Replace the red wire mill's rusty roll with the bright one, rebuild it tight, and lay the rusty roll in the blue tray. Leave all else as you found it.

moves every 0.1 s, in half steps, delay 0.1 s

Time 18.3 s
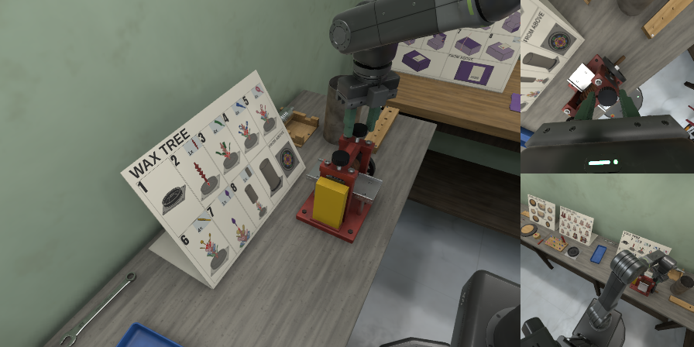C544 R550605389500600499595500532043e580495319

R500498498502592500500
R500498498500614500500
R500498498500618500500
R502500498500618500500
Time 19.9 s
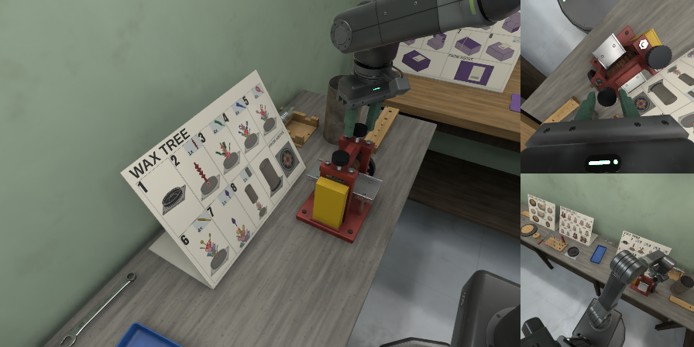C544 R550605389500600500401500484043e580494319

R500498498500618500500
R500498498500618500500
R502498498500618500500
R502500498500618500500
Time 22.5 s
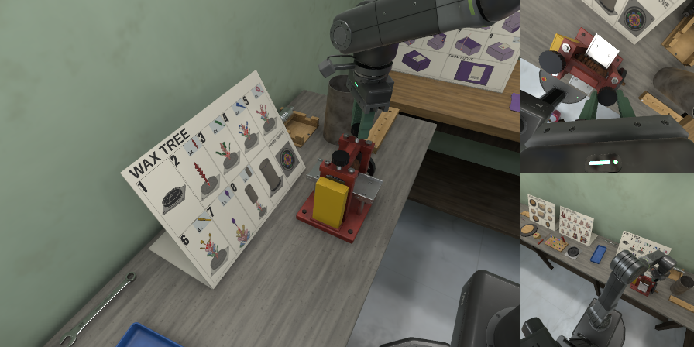C544 R550605389500600500466500594033e580495319

R500498496500382500500
R500498496500382502500
R500498496500382500500
R500498496500382500500
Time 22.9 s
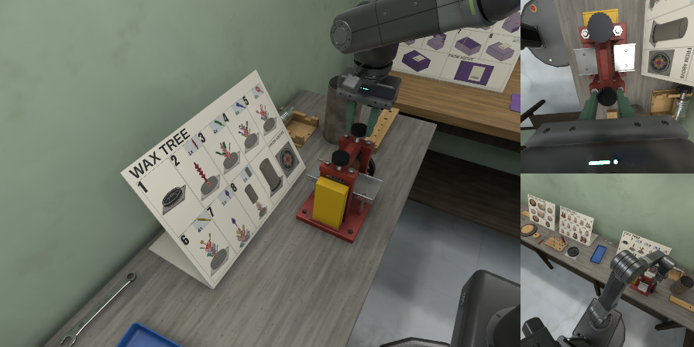C544 R550605390500600501406500534033e580494319

R500498496498382500500
R500498496498382500500
R502498496500382500500
R502498496500382500500
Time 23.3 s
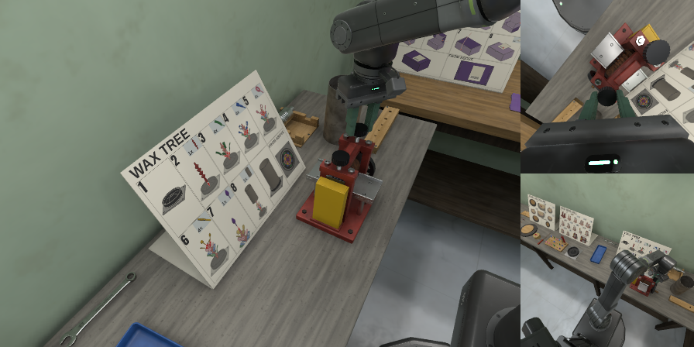C544 R550605390500600501414500449033e580494319

R502498496498382500500
R502498496500382500500
R502498496500382500500
R502498496500382500500
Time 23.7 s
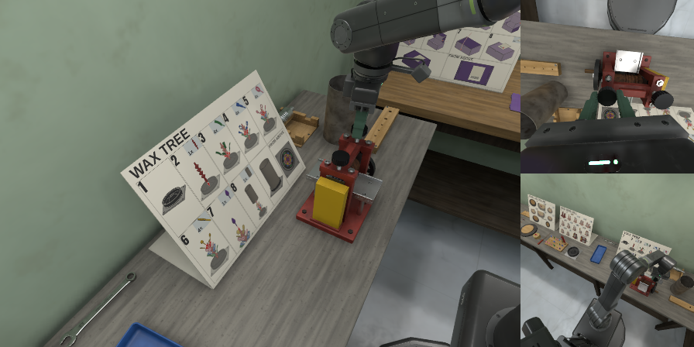C544 R550605389500600500484500401033e580494319

R502498496500382500500
R502498496500382500500
R502498498500382500500
R502498498500382498500
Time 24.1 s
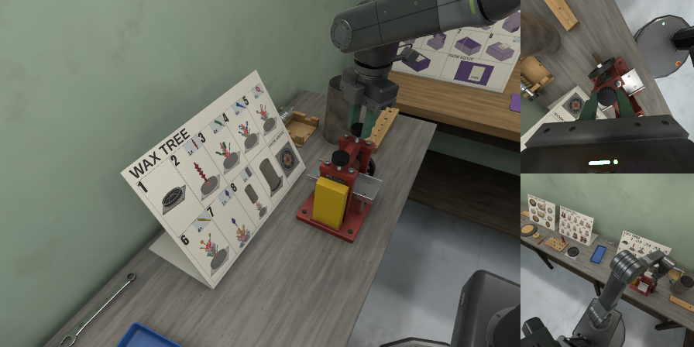C544 R550605389500600500557500418033e580494319

R502498498500382500500
R502498498500382500500
R502498498500382500500
R502498498500390500500
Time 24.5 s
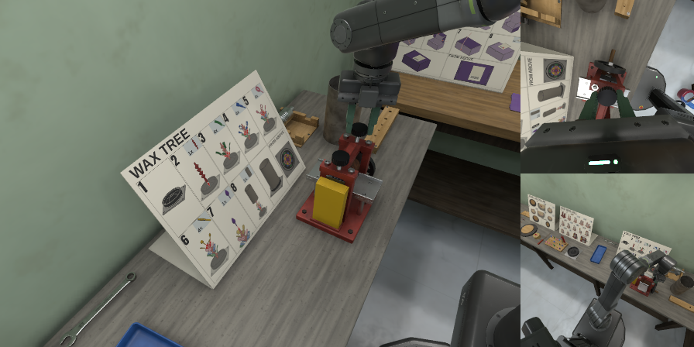C544 R550605389500600500600500501033e580494319

R500498498500430500500
R500498498500474500500
hold
hold
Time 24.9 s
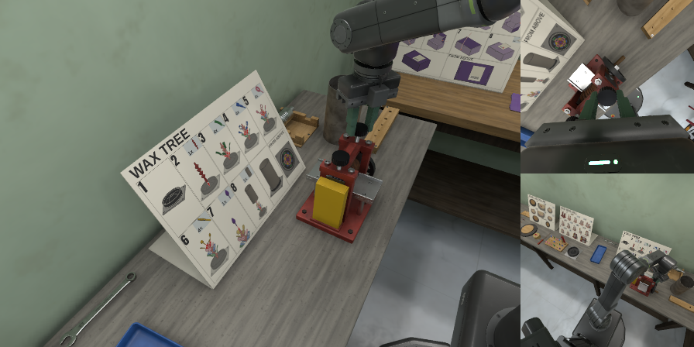C544 R550605389500600500595500532033e580495319

R500498498500500500511
hold
hold
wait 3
R502498498500508500500
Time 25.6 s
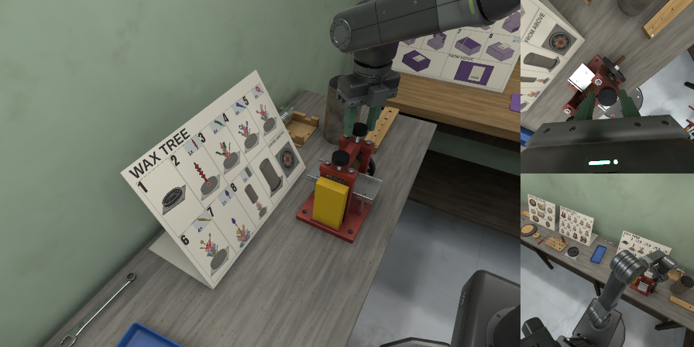C544 R550605389500600500595500532044e580495319

R502498498500548500500
R502498498500592500500
R500500498500614500500
R500500498500618500500
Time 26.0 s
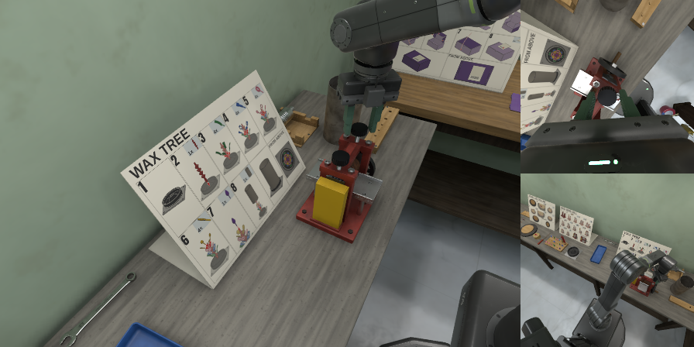C544 R550605389500600499599500487044e580494319

R502500498500618498500
R502498498500618498500
R500498498500618500500
R500498498502618500500
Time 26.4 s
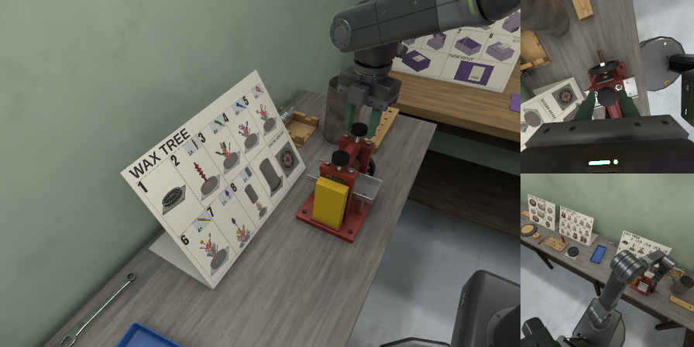C544 R550605389500600499554499416044e580495319

R502498498500618500500
R500498498500618500500
R500498498500618500500
R500500498500618500500
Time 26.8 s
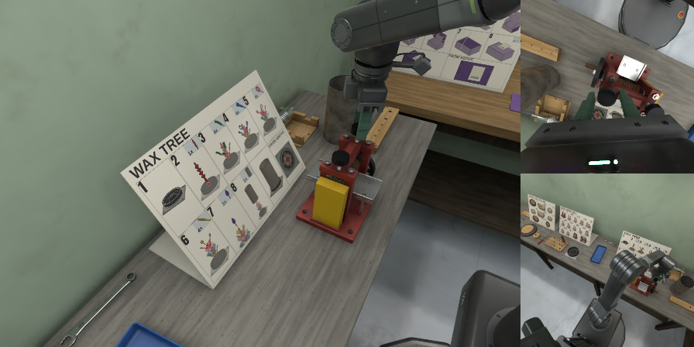C544 R550605389500600500469500405044e580494319

R502500498500618500500
R502498498500618500500
R500498498500618500500
R500498498500618500500
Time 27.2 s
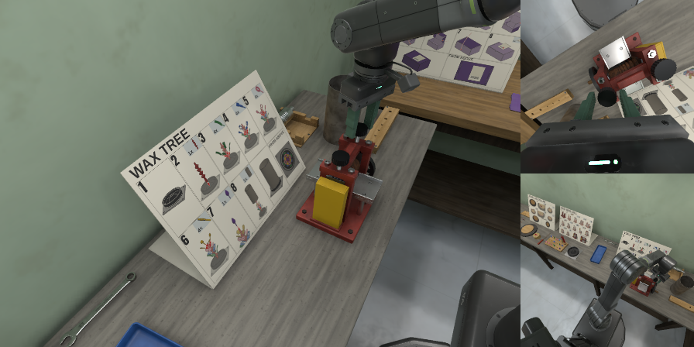C544 R550605389500600500407500463044e581494319

R500500498500618500500
R502498498500618500500
R502498498500618500500
R500498498500618500500
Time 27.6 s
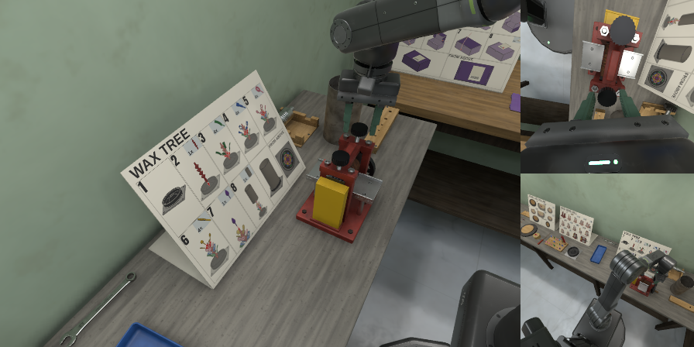C544 R550605389500600500412500547044e580494319

R500500498500618500500
R500500498502618500500
R502498498502618500500
R502498498500616500500
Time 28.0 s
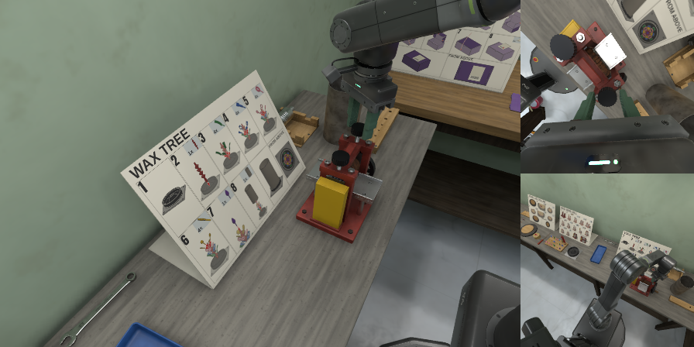C544 R550605389500600500480500598044e580494319

R502498498500618500500
R500500498500610500500
R500498498500570500500
hold
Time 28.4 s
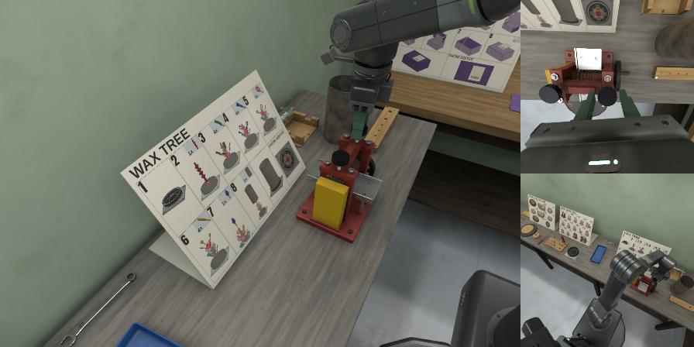C544 R550605389500600500557500582044e580495319

hold
hold
R502500498502500500480
hold
R500498498500500500500
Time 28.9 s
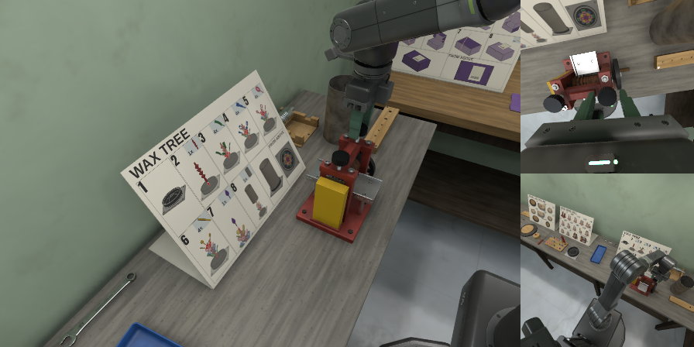C544 R550605389500600500561500579044e580494319

hold
R500498498
hold
R500498498500474500500
R500498498500428500500
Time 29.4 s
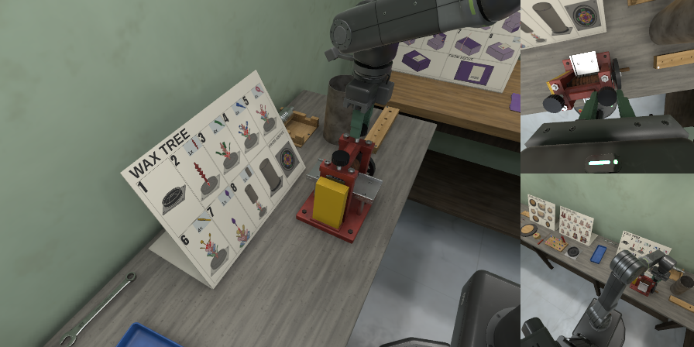C544 R550605389501600500559500581033e580494319

R500498498500394500500
R500498498500382500500
R500498498500382500500
R500498498500382500500
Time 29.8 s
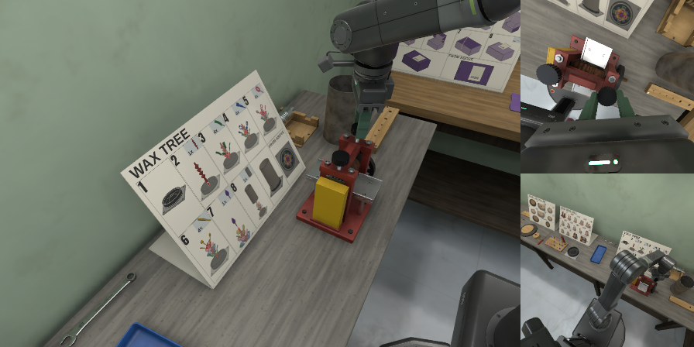C544 R550605389500600501487500599033e580494319

R500498496500382500500
R500498496500382500500
R500498496500382500500
R500498496500382500500
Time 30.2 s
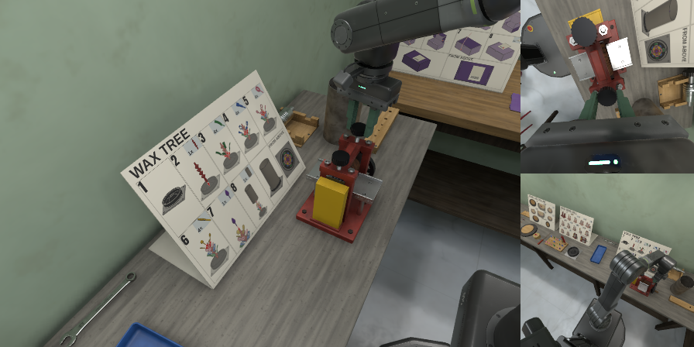C544 R550605390500600501415500553033e581494319

R500498496500382500500
R500498496500382500500
R500498496500382500500
R502498496500382500500
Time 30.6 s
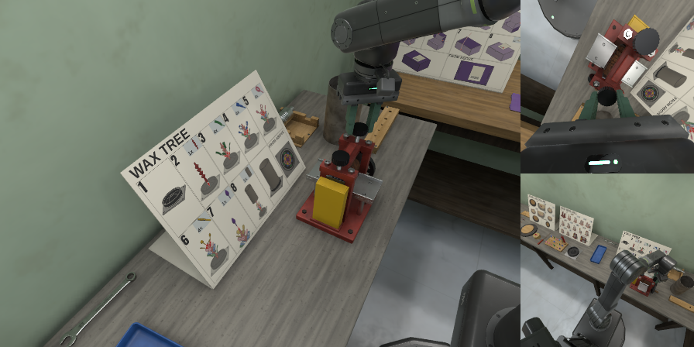C544 R550605390499600500405500469033e581494319

R502498496500382500500
R502498496500382500500
R502498496500382500500
R502498496500382500500
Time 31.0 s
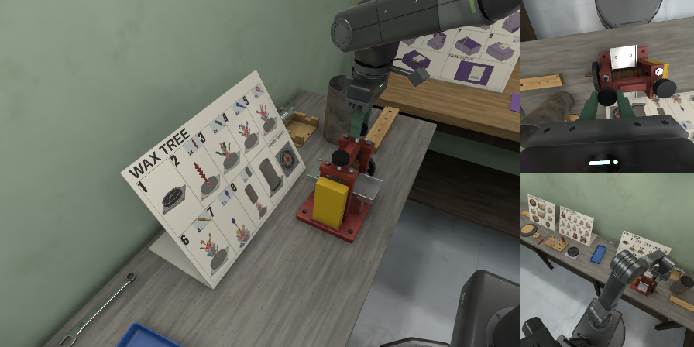C544 R550605389499600500462500407033e581494319

R502498496500382500500
R502498496500382500500
R502498498500382500500
R502498498500382500500
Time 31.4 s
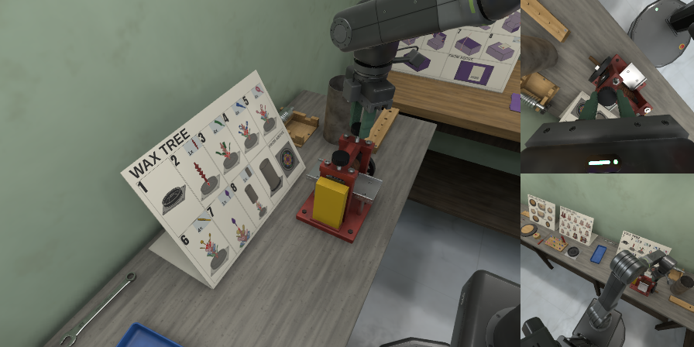C544 R550605389500600499547500412033e580494319

R502498498500382500500
R502498498500382500500
R502498498500382500500
R502498498500382500500
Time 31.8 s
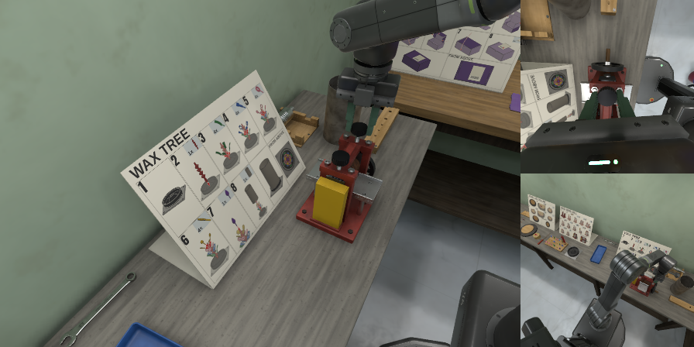C544 R550605389500600499598500479033e580494319

R502498498500408500500
R500498498500454500500
hold
hold
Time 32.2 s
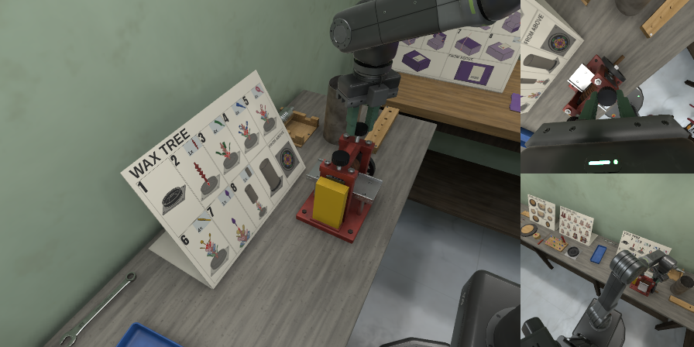C544 R550605389501600500595500531033e580494319

R500498498500500500511
hold
hold
hold
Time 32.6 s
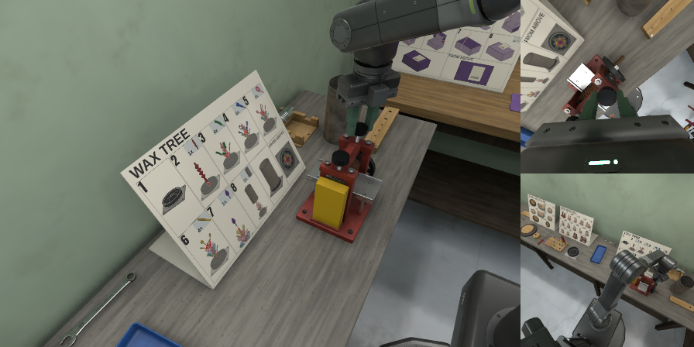C544 R550605389501600500595500532044e580494319

R502498498500508500500
R502498498500546500500
R502498498500590500500
R500500498500610500500
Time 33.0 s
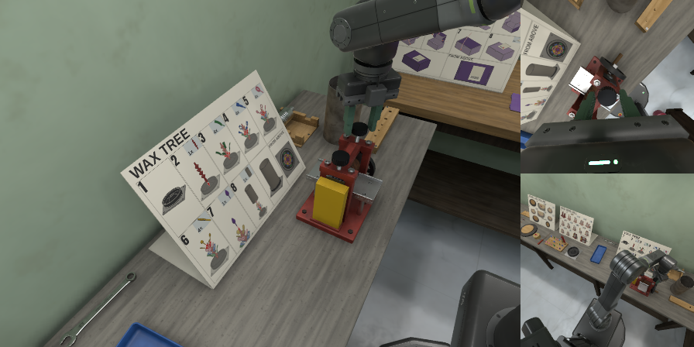C544 R550604389500600499600500499044e580494319

R500500498500614500500
R500498498502616500500
R502498498502616500500
R502498498500614500500
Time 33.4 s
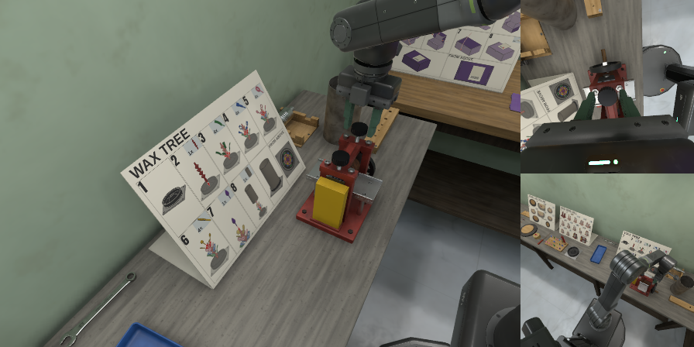C544 R550604389500600500565500424044e581494319

R500498498500614500500
R500500498500614500500
R500500498500616500500
R502498498500616500500
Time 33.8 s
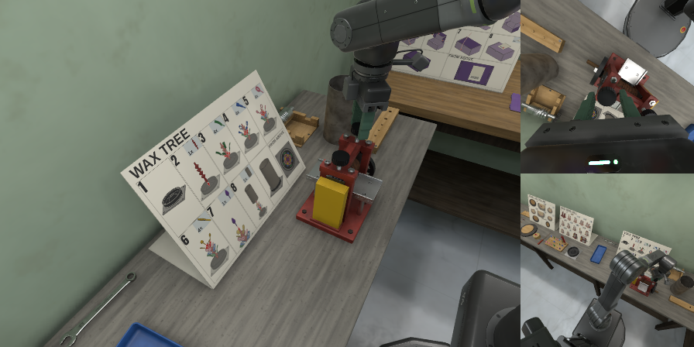C544 R550605389500600500485500401044e581494319

R502498498500614500500
R500498498500614500500
R500498498500608500500
R500498498500568500500
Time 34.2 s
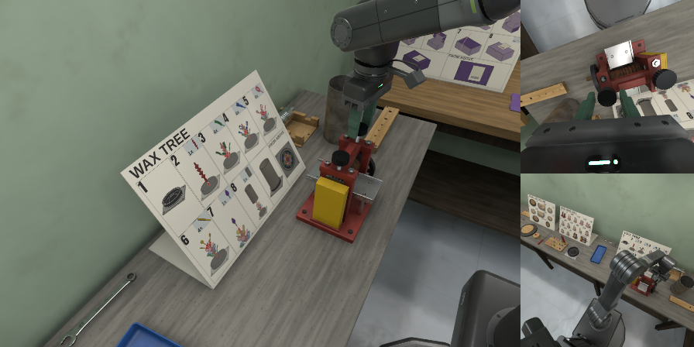C544 R550604389500600500417500444044e581494319

hold
R502500498500504500500
hold
hold
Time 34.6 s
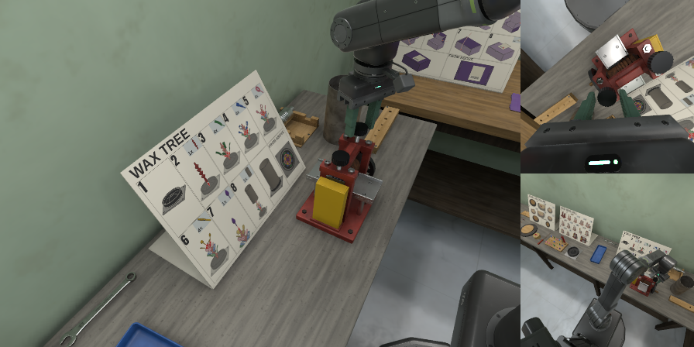C544 R550605389500600500411500454044e581494319

R500498498500498500480
hold
hold
hold
hold
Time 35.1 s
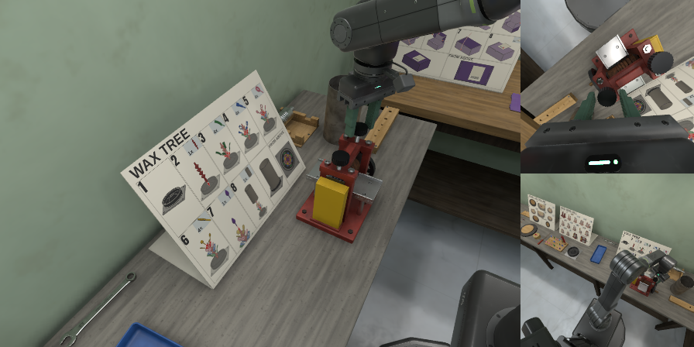C544 R550604389500600500412500453034e581494319

hold
R500498498500494500500
R500498498500454500500
R500498498500410502500
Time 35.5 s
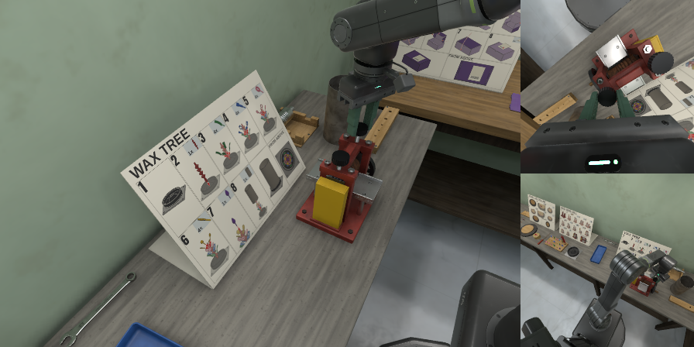C544 R550604389500600500412500452033e580494319

R500498498500390502500
R500498498500386500500
R500498498500384502500
R500498498500384502500
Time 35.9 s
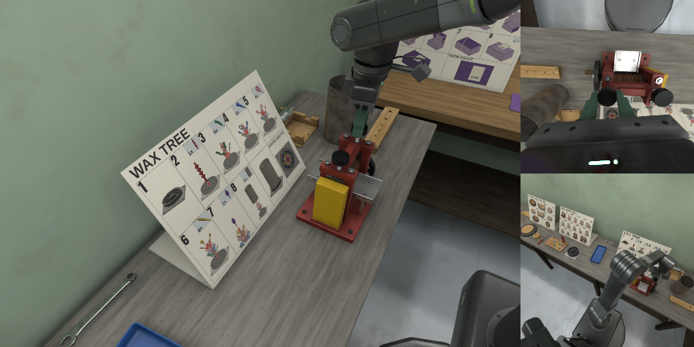C544 R550604389500600500478500402033e581494319

R500498496500386500500
R500498496500386500500
R500498496500384500500
R500498496500384500500
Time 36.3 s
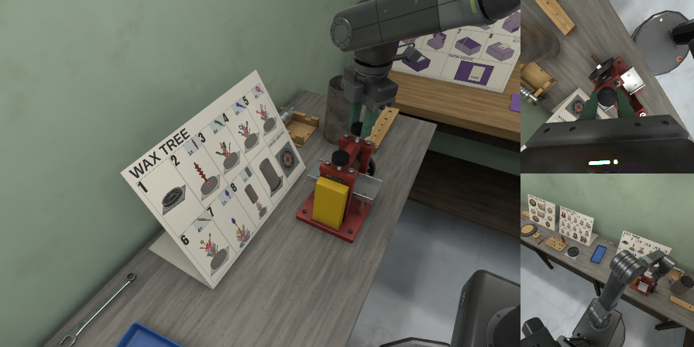C544 R550604389500600500559500419033e581494319

R500498496500386500500
R500496496500386500500
R500494496500384500500
R502494498500392500500
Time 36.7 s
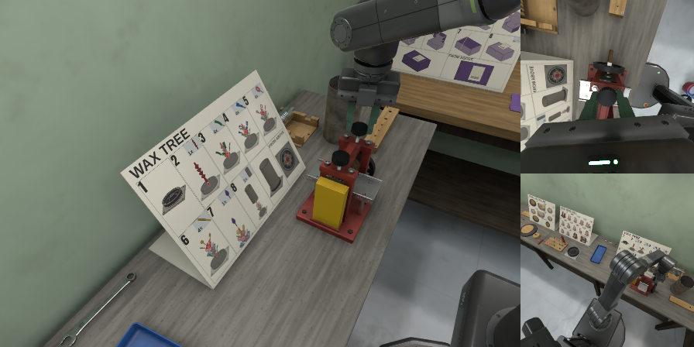C544 R550604389500600500600500492033e581494318

R502496498498432500500
hold
R500498498500496500500
hold
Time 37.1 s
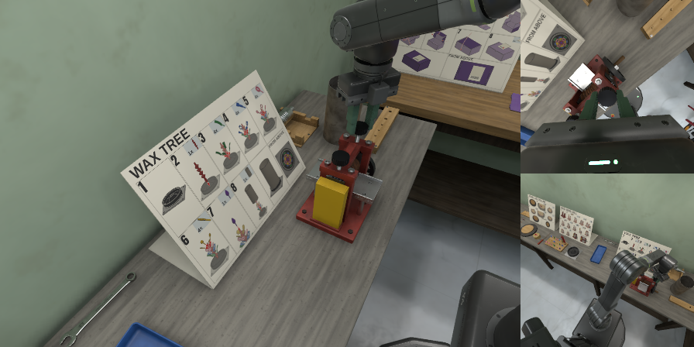C544 R550604389500600499595500532033e581494318

R502496496
R502486496
R502476498
R502468498
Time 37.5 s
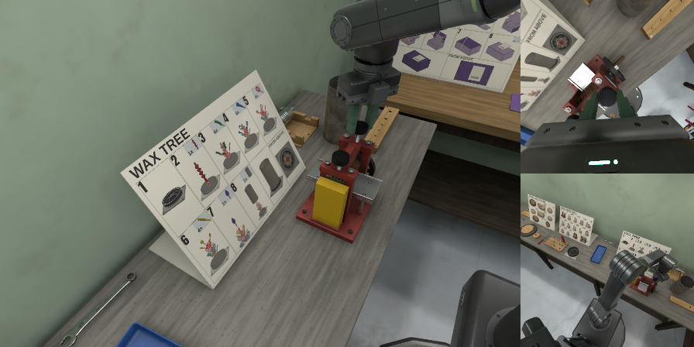C544 R550602389500600500595500532033e581494317

R502464500
R509468512502506500500
R519478527500510500500
R533494548500518500500
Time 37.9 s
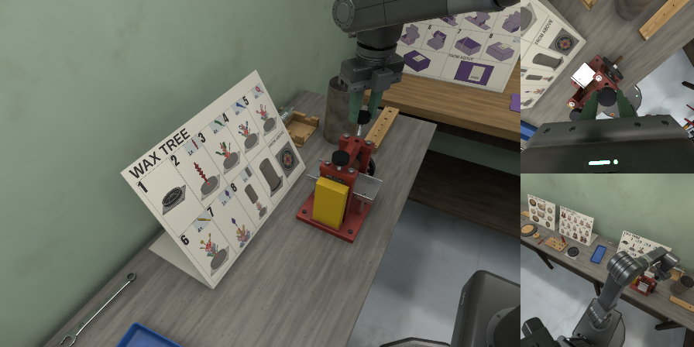C544 R551596391500600500595500530033e583493317

R544508568500524500500
R550520579500528500500
R552524583502528500500
R552528583502528500500
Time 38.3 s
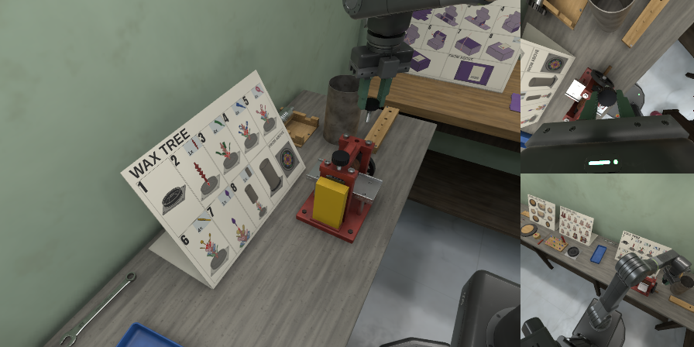C544 R559598404500600499599500515033e583496325

R552530581502530500500
R552532579502530500500
R552534579502528500500
R550536579500528500500
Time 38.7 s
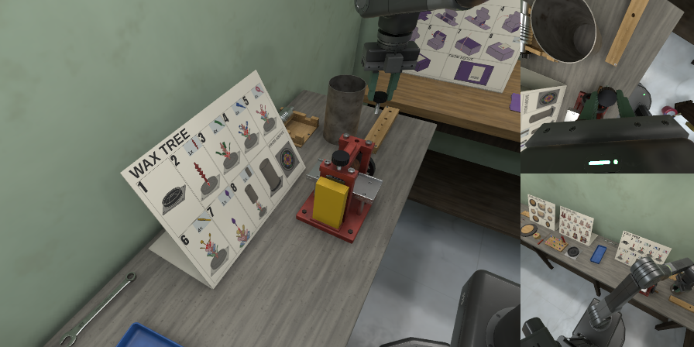C544 R571605424500600500600500491033e584506344

R550536579500528500500
R550538577502528500500
R552538577502528500500
R550540577502528498500
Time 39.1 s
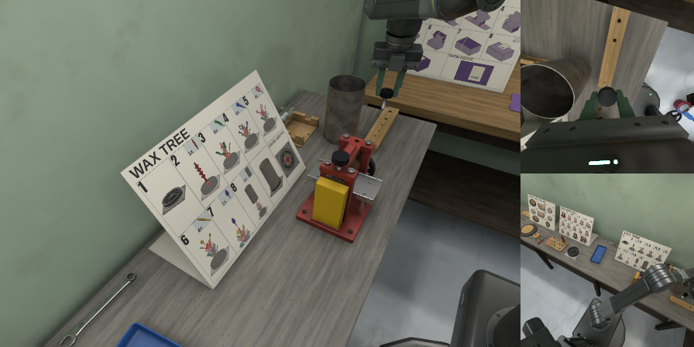C544 R582614442500600500595500470033e587518360

R550542577502528498500
R548544576502526500500
R548544574500526500500
R543546566502524500500
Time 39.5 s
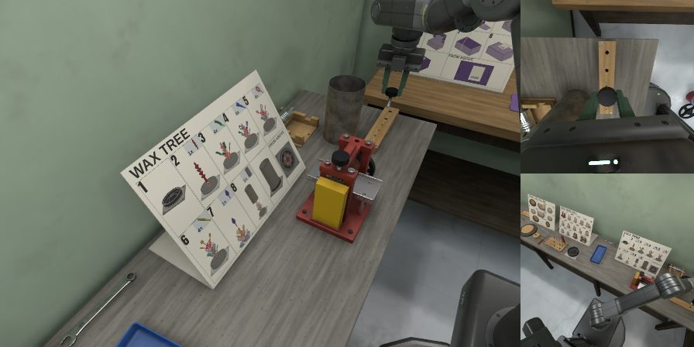C544 R593624459500600500587500451033e591535374

R537544554502520500500
R524534535502514500500
R513524519502508500500
R504510506
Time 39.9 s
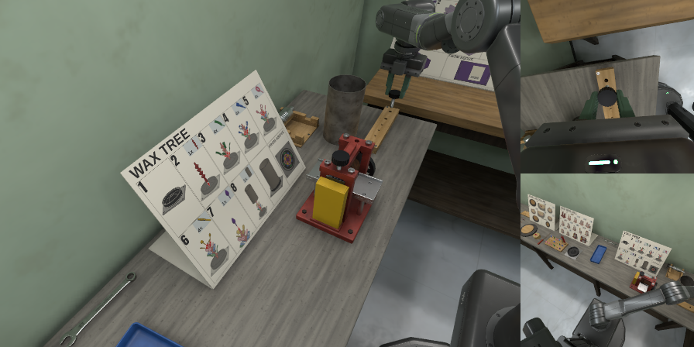C544 R599633470500600500580500440033e593547381

hold
hold
R500498498
hold
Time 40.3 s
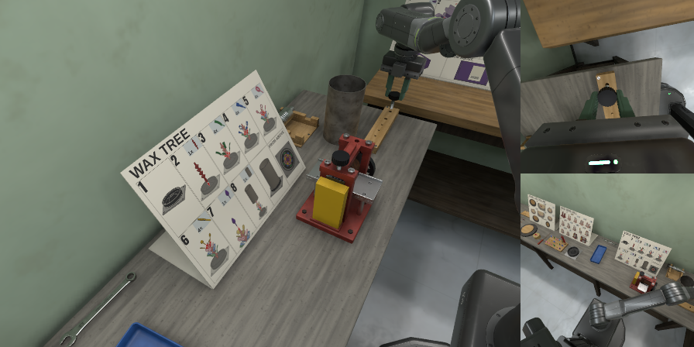C544 R600634470500600500580500440033e593547382

R502500498
R502504498
R500508498
R500508498
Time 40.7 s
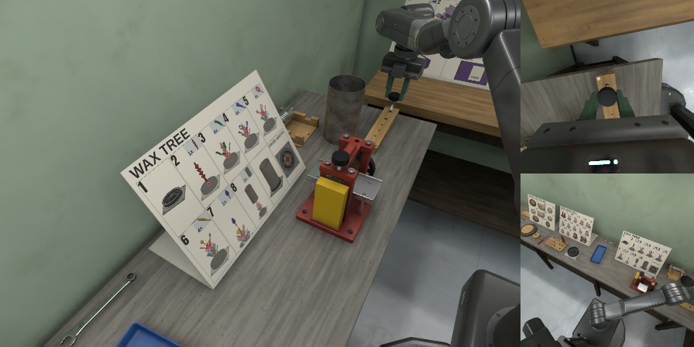C544 R600635471500600500580500440033e593548382

R500508498
R502508496
R500508496
R500496498
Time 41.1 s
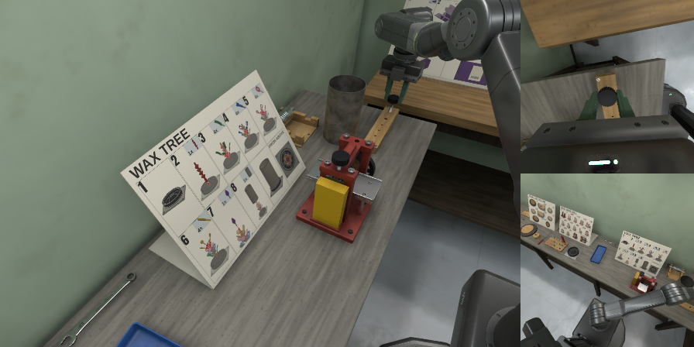C544 R600638471500600500580500440033e593549382

hold
hold
hold
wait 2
R502490498
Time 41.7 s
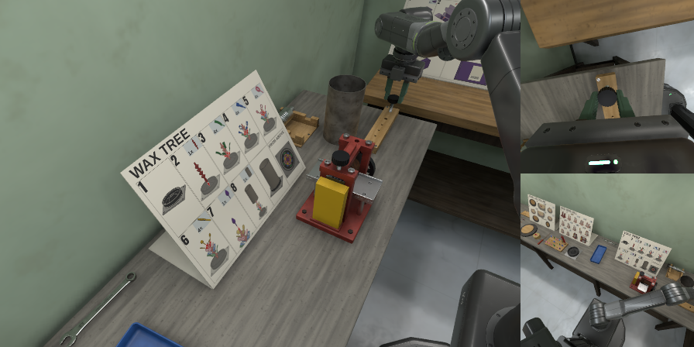C544 R600637471500600500580500440033e593549382

R502484498
R500482496
R500486496
R500490498
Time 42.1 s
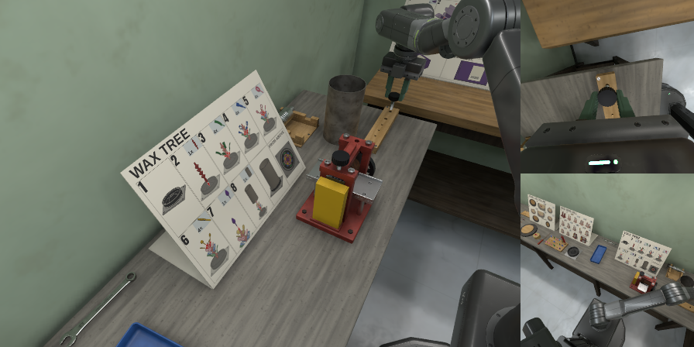C544 R600634471500600500580500440033e593548382

hold
hold
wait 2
R502502496
R502506496
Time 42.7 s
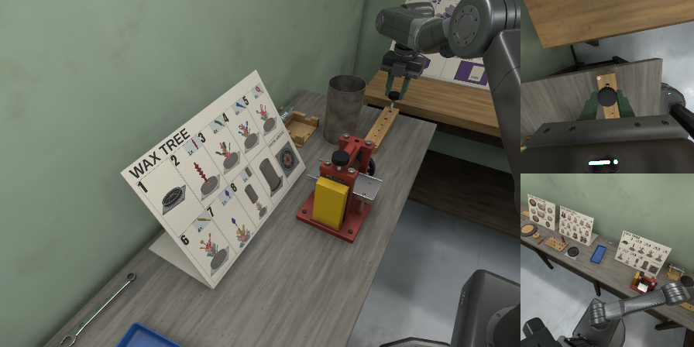C544 R600634471500600500580500440033e593547382

R500508498
R500510498
R500510498
R502508496500500502500
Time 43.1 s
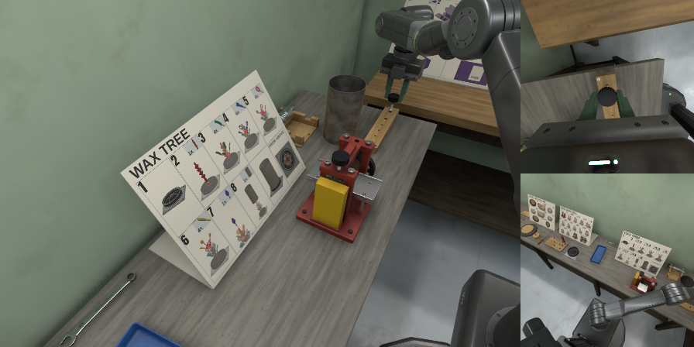C544 R600636471500600500580500440033e593549382

R502508496
R500508498
R500508498
R500508498
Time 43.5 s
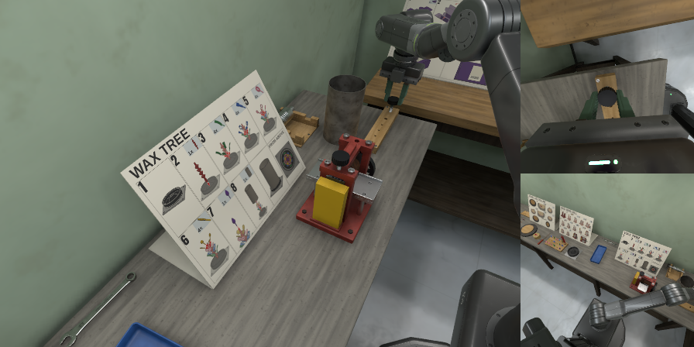C544 R600639471500600500580500440033e594550383

R500508496
R500508496
hold
hold
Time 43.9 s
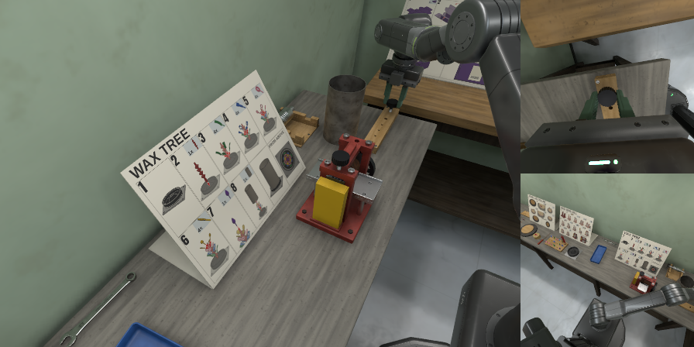C544 R600641471500600500580500440033e594550383

R502498498500500500511
hold
hold
R500500498
